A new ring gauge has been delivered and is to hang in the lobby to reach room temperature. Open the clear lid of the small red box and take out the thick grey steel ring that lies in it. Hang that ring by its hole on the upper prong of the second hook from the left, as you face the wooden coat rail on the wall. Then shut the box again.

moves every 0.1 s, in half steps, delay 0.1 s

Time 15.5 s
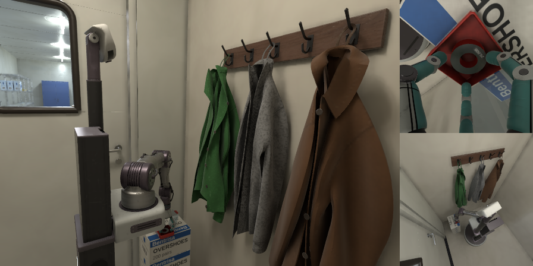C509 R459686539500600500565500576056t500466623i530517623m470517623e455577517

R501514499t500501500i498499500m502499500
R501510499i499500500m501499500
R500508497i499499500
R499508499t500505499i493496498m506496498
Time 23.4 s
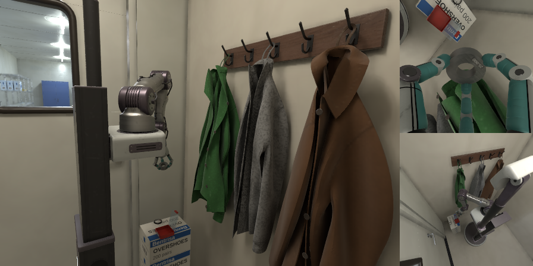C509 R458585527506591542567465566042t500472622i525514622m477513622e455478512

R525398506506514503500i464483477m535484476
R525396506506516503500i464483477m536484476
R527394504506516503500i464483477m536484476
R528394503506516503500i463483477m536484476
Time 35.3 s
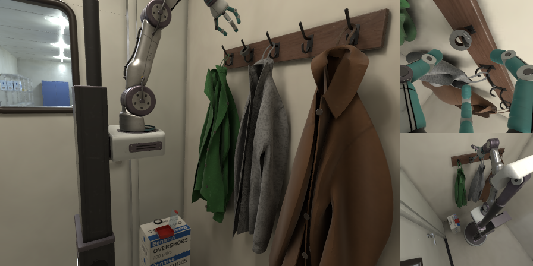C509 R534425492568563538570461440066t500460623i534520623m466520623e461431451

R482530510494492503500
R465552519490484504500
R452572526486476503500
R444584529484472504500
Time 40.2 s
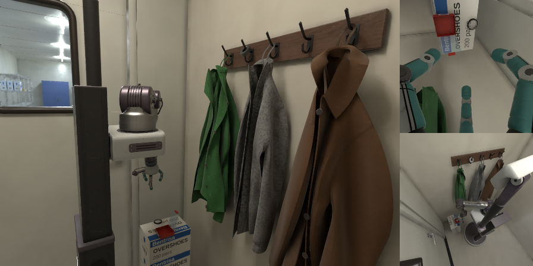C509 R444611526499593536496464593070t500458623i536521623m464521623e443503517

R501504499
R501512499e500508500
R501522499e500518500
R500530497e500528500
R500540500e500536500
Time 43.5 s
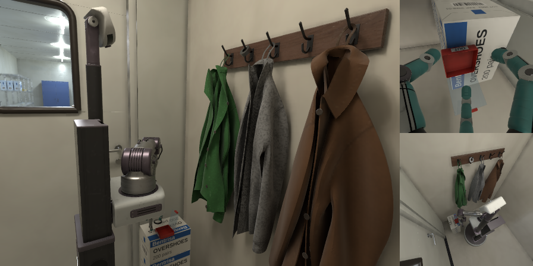C509 R443668526499593536496464593070t500458623i536521623m464521623e443560517

hold
hold
R520494508499500499500
R541486518497502494500
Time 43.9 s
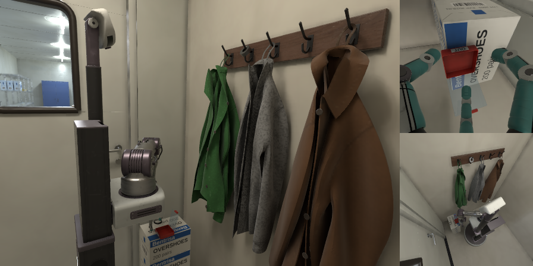C509 R444668526499593536496464593070t500458623i536521623m464521623e443561517

R562478528496502493500
R575474532493502493500
R579476533493502493500
R577482533494504494500
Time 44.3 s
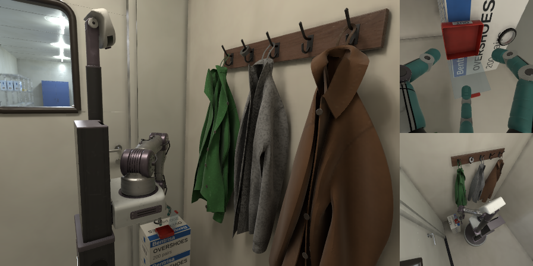C509 R457663532504595532496468595070t500458623i536521623m464521623e452554517

R565500534497506497500
R555514532499508499500
R544524527500508500500
R534528520500508500500
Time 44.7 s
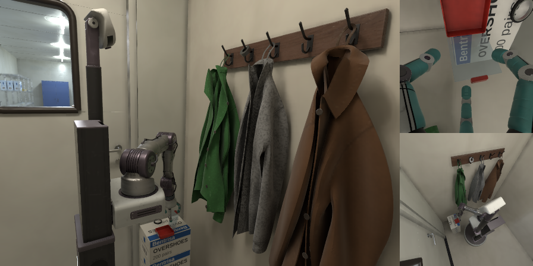C509 R469664539507595530499470595070t500458623i536521623m464521623e462553515

R520532508
R506534500
R496528493503498500500
R489518489
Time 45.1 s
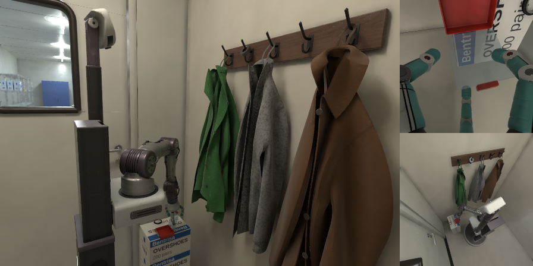C509 R472669541508595529502470596070t500458623i536521623m464521623e465560515

R482508485500496500500
R477498480497494500500
R473494479499492501500
R469494475500492500500
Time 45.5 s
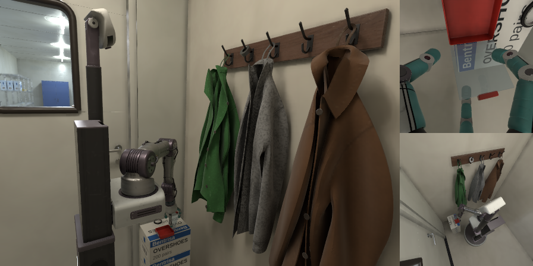C509 R468671537507595529499471596070t500458623i536521623m464521623e463561515

R462498471500490500500
R456502465503488500500
R450512462503486500500
R452524461500486500500
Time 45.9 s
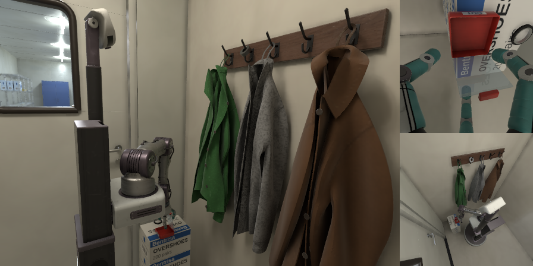C509 R460670531505595531491469595070t500458623i536521623m464521623e458560516

R456534465499486501500
R460540469500488500500
R470542476500490500500
R479540482500494500500
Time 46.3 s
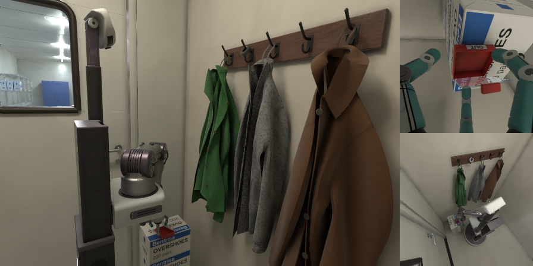C509 R452676525502595531483470594070t500458623i536521623m464521623e451567517

R484534487500496500500
R489530492500496500500
R491524494
R494518494
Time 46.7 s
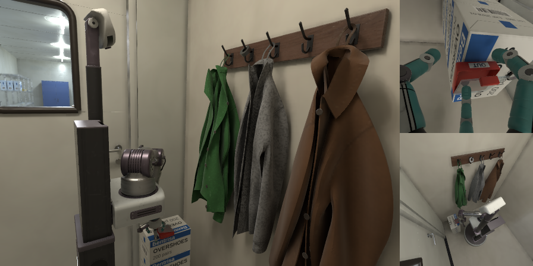C509 R448684522501595531479470593070t500458623i536521623m464521623e447574516

R497512497
R500512497
R499510499500498500500
R499508499
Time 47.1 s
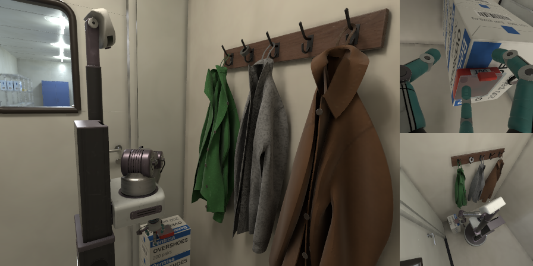C509 R448687522500595531479470593070t500458623i536521623m464521623e447577515

hold
hold
Rt500500501m499500501
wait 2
R501494499
R500484500t500497500i503502501m498501500
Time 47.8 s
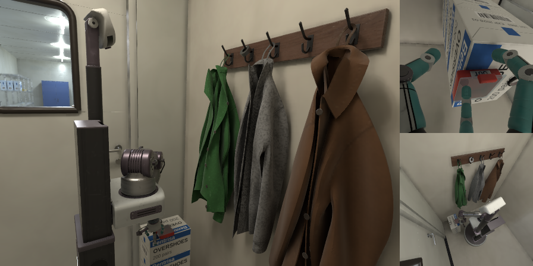C509 R447687522500595531478470593071t500458623i536521623m463521623e446578515

R500468500501504501500
R503452497500510503500t500494500i505503500m495503500
R506440497497518506500t500493500i506503500m494504500
R507434499499524507500
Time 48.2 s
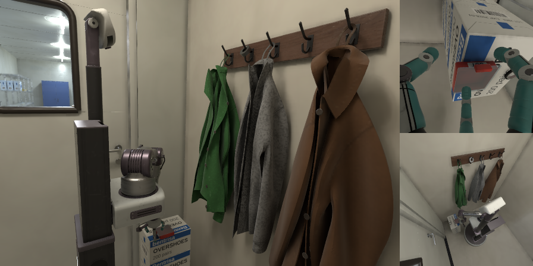C509 R447682522500595531480469593075t500455623i539522624m462522623e447571516

R508434500497526509500t500491500i509505500m492505500
R508440500497526509500t500496500i505503500m496503500
R507454499497520506500t500493500i507504500m493504500
R506470497499514504500
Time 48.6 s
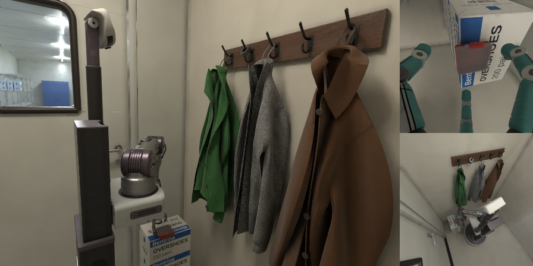C509 R449667521501596529500471596095t500445624i547527624m453527624e448557517

hold
R501498499
hold
hold
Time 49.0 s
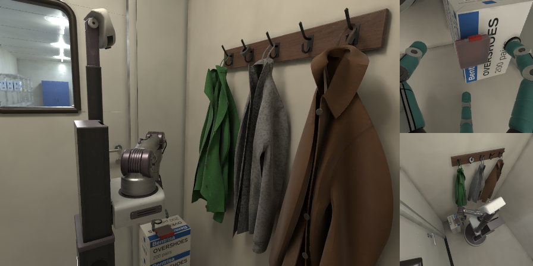C509 R449662521501596529507471596104t500441624i551529624m449530624e448553517

hold
hold
hold
hold
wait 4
